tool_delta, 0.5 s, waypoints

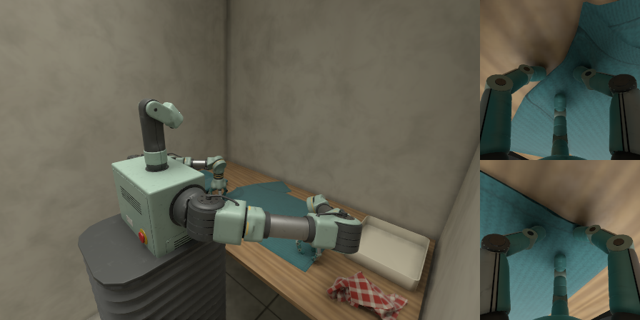R 315 715 765, 0 100 0, -70 0 -71, 41, tips 0 -30 146, 24 14 146, -24 14 146. L -116 715 1191, 0 100 0, 71 0 71, 40, tips 0 28 146, 25 -14 146, -24 -13 146. Base. Camera 1531, 1 36 93, 100 -2 0

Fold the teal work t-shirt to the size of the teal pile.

R500500501500500501482t500505500i497499500m503498500 L500500501500500501470t500487496i486508497m514507497 B500501500
